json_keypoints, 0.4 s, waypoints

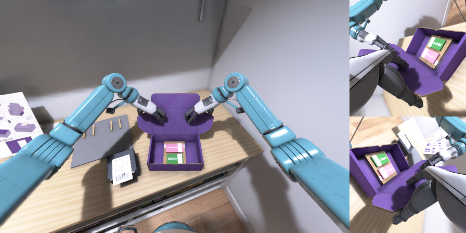R 548 -118 985, 27 1 -96, -20 98 -4, 91, tips 10 -6 124, 21 97 127, 7 105 125. L 547 112 985, 27 -2 -96, 19 98 4, 92, tips 11 6 124, 21 -98 126, 7 -104 125. Base. Head 0 46. Camera 127 0 1428, 70 0 -72, 0 -100 0
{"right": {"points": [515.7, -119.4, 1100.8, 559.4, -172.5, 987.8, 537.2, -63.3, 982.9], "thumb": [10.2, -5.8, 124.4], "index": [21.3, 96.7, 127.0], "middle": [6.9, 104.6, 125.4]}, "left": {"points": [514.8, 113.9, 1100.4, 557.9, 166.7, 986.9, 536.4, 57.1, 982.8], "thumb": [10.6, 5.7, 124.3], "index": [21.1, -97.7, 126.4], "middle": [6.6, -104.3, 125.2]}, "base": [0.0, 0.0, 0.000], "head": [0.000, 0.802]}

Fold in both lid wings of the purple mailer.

{"right": {"points": [504.7, -114.7, 1102.1, 532.5, -159.1, 984.5, 542.4, -66.3, 988.9], "thumb": [15.4, 7.8, 127.0], "index": [21.1, 92.8, 127.2], "middle": [3.9, 99.6, 125.4]}, "left": {"points": [503.4, 109.5, 1102.9, 533.1, 132.9, 986.0, 539.1, 81.0, 988.9], "thumb": [15.9, -35.2, 124.3], "index": [20.4, -73.6, 127.6], "middle": [4.5, -88.4, 125.8]}}
